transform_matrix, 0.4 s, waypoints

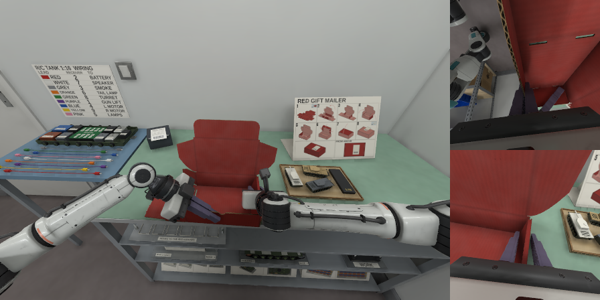R 558 -97 28, 76 2 -64, 2 -100 -2, 31. L 430 45 47, -2 -71 -70, 100 -2 -1, 3. Base. Head 2 38. Camera 156 4 532, 79 3 -61, 4 -100 0
right matrix: 0.645 0.015 0.764 0.558 -0.005 -1.000 0.024 -0.097 0.764 -0.020 -0.645 0.028; gripper: 0.031
left matrix: 0.010 1.000 -0.022 0.430 0.700 -0.023 -0.713 0.045 -0.714 -0.008 -0.701 0.047; gripper: 0.003
base: 0.000 0.000 0.000
head: 0.042 0.660

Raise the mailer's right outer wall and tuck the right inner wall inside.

right matrix: 0.645 -0.001 0.764 0.562 -0.004 -1.000 0.002 -0.109 0.764 -0.005 -0.645 0.029; gripper: 0.000
left matrix: -0.010 1.000 -0.013 0.431 0.704 -0.002 -0.710 0.049 -0.710 -0.017 -0.704 0.046; gripper: 0.000
